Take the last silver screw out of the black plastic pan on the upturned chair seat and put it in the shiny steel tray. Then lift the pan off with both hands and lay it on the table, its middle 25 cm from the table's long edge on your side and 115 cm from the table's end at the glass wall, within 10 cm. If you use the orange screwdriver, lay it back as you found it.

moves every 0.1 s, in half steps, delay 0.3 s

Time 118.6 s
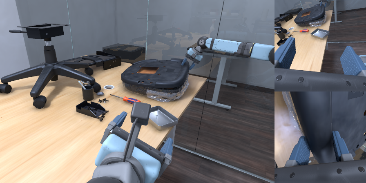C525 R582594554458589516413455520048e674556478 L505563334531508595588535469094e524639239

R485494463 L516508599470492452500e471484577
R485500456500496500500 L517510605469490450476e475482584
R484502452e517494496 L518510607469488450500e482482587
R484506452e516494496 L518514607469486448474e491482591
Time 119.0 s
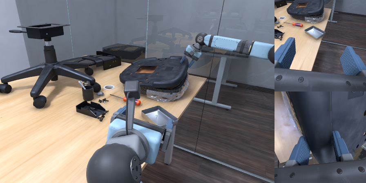C525 R579591549461590518412458521048e675555478 L508564351530516594595502469094e518636251

R489512453499498502500 L518516607467484448500e500482593
R494518456498498507500 L518518607467482450500
R498522459498498507500 L520522606469480450500
R498524459496498509500 L518526607469478450500
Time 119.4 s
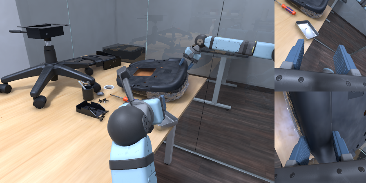C525 R576593539460590519412456520048e679554477 L512567375530527591590459483062e516632271

R502524465496498509500 L516528607469478450500e526482592
R505522470494496510500 L518528607470476452500e535480592
R506522474494496508500 L518532607468474454500e538478588
R506520474494496508500 L518534607468472454500
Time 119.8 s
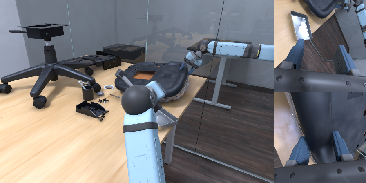C525 R575599531454586519416450520048e685556476 L515573399529538588568427509062e520628291

R508520475493496506500 L519536603471472456500e521466569
R509516479494496501500 L516532593474474459500e493456547
R506512484 L511526569480480470500e480458527
R505508488497496497500 L504516544487486480500e493472520
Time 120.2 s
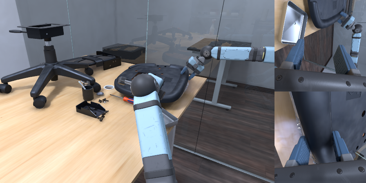C525 R576603526446582517420443519048e691556474 L520580422527549583535415538062e527621309

L503508522494492491500e503490514
R501502498498498492500 Le501498504
R500502500
hold
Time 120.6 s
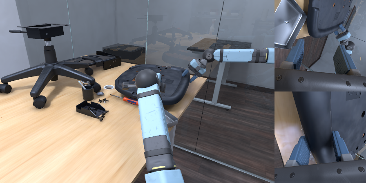C525 R577605523444581515421442518048e693556473 L522584433526553581517415551062e525615314

L500502502
L501514512501500498500
L502528526503502497500e496496501
L506546542504502499500e492492502
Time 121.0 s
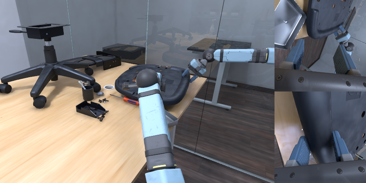C525 R577605523444581515421442518048e693556473 L522584433526553581517415551062e525615314

L504558550506502499500
L507564556505504497500
L509564555505504497497e509488519
L510554551e502482518
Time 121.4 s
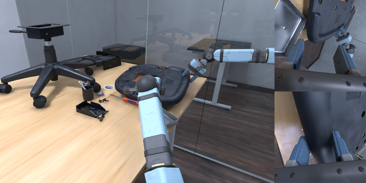C525 R577605523444581516421442518048e693556473 L523593442528550582516414548062e525614315

L507544548504500499500e503478522
L512532542e499474521
L511524536500500500497e496472519
L509516529e503478520
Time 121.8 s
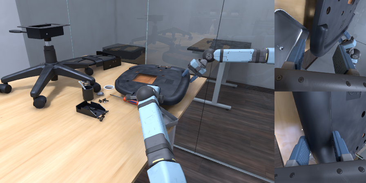C525 R577605523444581516421442518048e693556473 L525606453530547583515412545059e527611320

L507512521
L506508515
L502506510
L501504506
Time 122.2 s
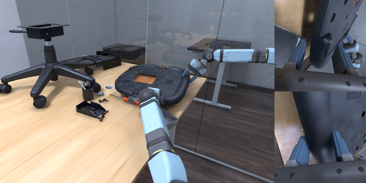C525 R577605523444581516421442518048e693556473 L527610460530547583515412545056e528606324

hold
hold
L500502502500500500460
L500502502500500500460
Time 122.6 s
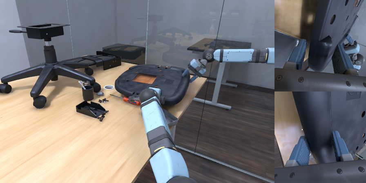C525 R577605523444581516421442518048e693556473 L527610461530547583515412545056e529606325

L500502500500500500460
hold
L500500500500500500461
hold
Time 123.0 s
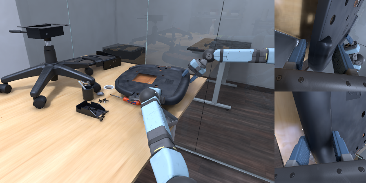C525 R577605523444581515421442518048e693556473 L527611461530547583516412545039e529606325

hold
hold
R502502500496498493500
hold
R502502500496498491500 L500500500
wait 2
R500498500499500494500 L500498500
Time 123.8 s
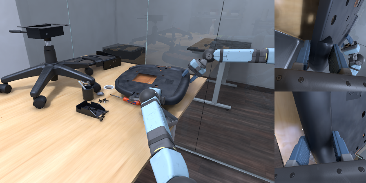C525 R577605523444582515420442518048e693556473 L527611461530547583515412545039e529606325

R500492500499500496500 L500492500e489490498
R500486500 L500484500e481484498
R500480500500500498500 L500476500e479480499
R500474500499500502500 L500464500499500504500
R500468500499500506500 L500452498498502507500
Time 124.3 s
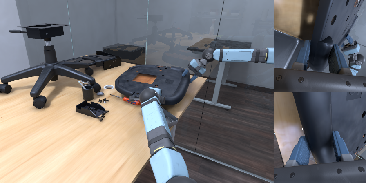C525 R577604523445582515420443518048e692556474 L527610461530547583515412545039e527604325

R500466498499500506500 L500446498496502507500
R500466500499500506500 L501448498496502507500
R500474500499500506500 L502460500
R500482500 L502472500499502504500
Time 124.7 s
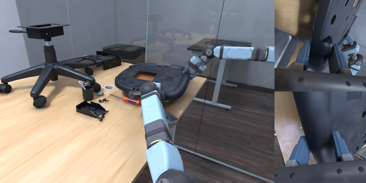C525 R577599523444582512421443521048e693555473 L527601461529550582516413547039e523598326

R498490500
R500496500502500501500 L500494500
R500498500
hold
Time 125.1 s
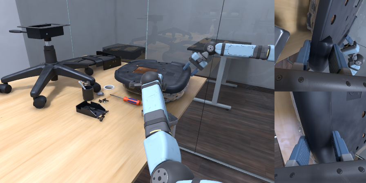C525 R577595523442581510422441522048e693555473 L527594461527553580519415549039e522594327

hold
L501498498
R498498492 L500498492
R495496481 L495496479
R488494460 L488496458
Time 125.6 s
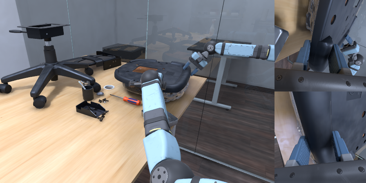C525 R577595523442580511422441522047e693555473 L527594461527553580519415549039e522594327

R479492437502500500500 L480496435
R471492414 L473496414500502500500
R467490399500498498500 L467494399
R465488389 L464496392
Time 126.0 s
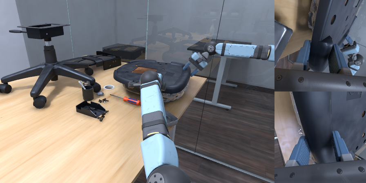C525 R575594517442580511422441522047e694555473 L525594454527553580518415550039e516598319

R461488388 L459496389500502502500
R455490390e472496511 L455500390e465530406
R449494391 L449502391e470524409
R443494392 L443502392
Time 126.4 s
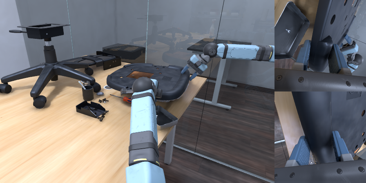C525 R568593495443581512422442523047e692555474 L518592432528551581516414549038e506607299

R441496391 L439502393
R439496393 L440504395
R439496393e415506514 L440504395497502505500
R439496391e413502513 L437504394
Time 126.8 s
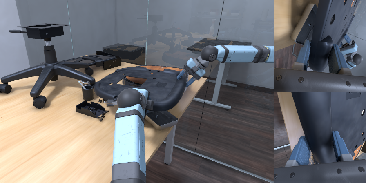C525 R556592471443581513422442523047e679556477 L506592408529551581515414548038e500612278

R439496391e405502508 L437504394
R439496393e398504502 L438504396
R439496393e392506495 L438502396
R439496391e388506488 L437504394
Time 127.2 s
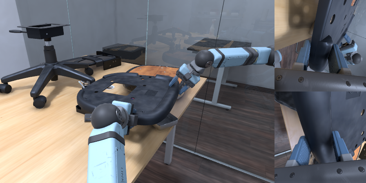C525 R542592448443581513422442523047e658557480 L492592385530550581515413548038e497613257

R439496391e384504481 L437504394e502486415
R439498393e386502472 L440506395e502488421
R440498395e387504466 L438506398e504486425
R438500398e391504458 L437508402
